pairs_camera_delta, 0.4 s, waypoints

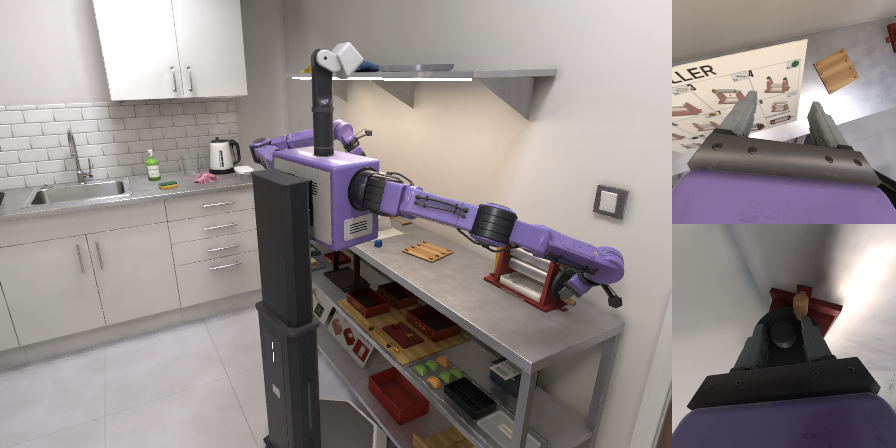R 692 188 1264, 8 41 91, -76 62 -21, 47. L 146 -227 1827, 59 75 30, 5 33 -94, 72. Base. Camera 691, -2 -94 -33

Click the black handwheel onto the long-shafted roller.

R: position x=+12 y=-7 z=-104 rotation rx=+0.0 ry=+0.0 rz=+0.1 | L: position x=+0 y=+0 z=-1 | base forward=+0 left=+0 turn_left=+0.0
